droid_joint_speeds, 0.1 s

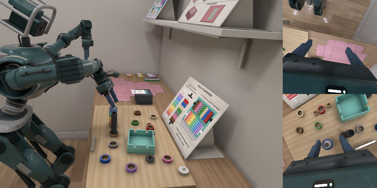R joints 110 36 -106 120 -106 83 100, 460 -133 156, 46 -12 -88, -25 -97 0, 60. L joints 139 78 -101 123 -59 115 -129, 288 332 293, 0 0 -100, 0 100 0, 110. Torso joints 330. Base. Camera 414 -1104 581, 17 92 -36, 99 -16 7

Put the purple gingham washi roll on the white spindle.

[0.02, 0.82, -0.09, 0.18, -0.28, -0.12, -0.59, 0.45, -0.01, 0.01, 0.00, -0.01, -0.01, 0.00, -0.02, 0.00, 0.000, 0.000, 0.000, 0.00]
